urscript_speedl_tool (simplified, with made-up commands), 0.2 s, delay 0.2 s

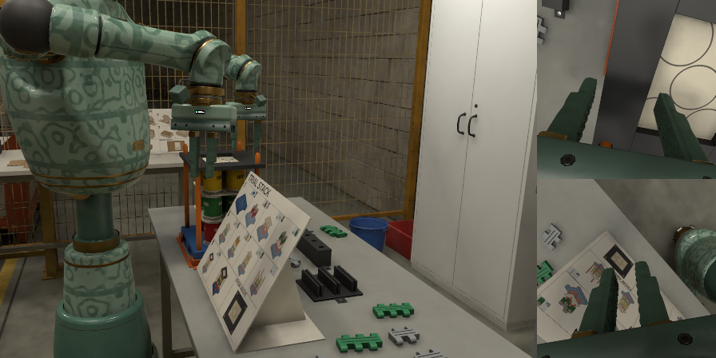R -119 208 923, -3 99 -16, -98 0 19, 18. L -64 252 1482, 0 100 0, -95 0 -32, 55. Base. Camera 563, 0 23 97, 100 -1 0

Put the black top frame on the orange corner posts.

right: speedl(in_tool([0.000, 0.000, 0.000, 0.00, 0.00, 0.00]), a=5)
right: rq_move(214)
left: speedl(in_tool([-0.207, -0.063, -0.060, 0.00, 0.00, -0.37]), a=5)
left: rq_move(127)
set_base([0.000, 0.000, 0.00])
